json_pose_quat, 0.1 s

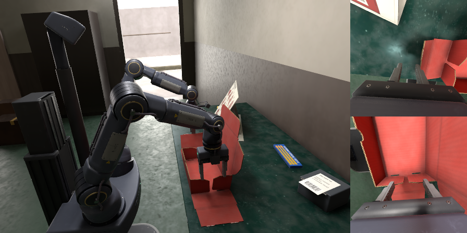R 491 -121 86, 3 1 -100, 100 3 3, 78. L 468 273 88, 0 1 -100, 4 -100 -1, 35. Base. Camera 328 -822 622, 4 93 -37, 100 -7 -6
{"right": {"position": [0.491, -0.121, 0.086], "rotation": [0.008, 0.695, 0.719, 0.012], "gripper": 0.078}, "left": {"position": [0.468, 0.273, 0.088], "rotation": [0.003, -1.000, -0.018, 0.000], "gripper": 0.035}, "base": [0.000, 0.000, 0.000]}

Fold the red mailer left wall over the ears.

{"right": {"position": [0.491, -0.122, 0.076], "rotation": [0.001, 0.695, 0.719, 0.003]}, "left": {"position": [0.470, 0.244, 0.117], "rotation": [-0.001, -1.000, -0.019, -0.001], "gripper": 0.072}}
